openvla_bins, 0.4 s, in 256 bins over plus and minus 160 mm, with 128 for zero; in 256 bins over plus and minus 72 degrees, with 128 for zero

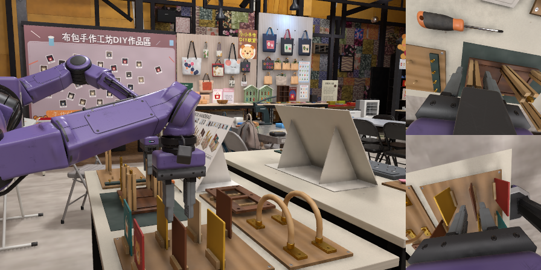R -47 152 667, 0 99 13, -93 4 -36, 30. L -191 122 1209, 1 99 14, 36 13 -92, 50. Base. Camera 363, 0 -99 -14

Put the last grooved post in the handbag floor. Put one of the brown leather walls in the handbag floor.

128 128 128 128 128 128 81 127 97 124 128 128 128 136 128 128 128
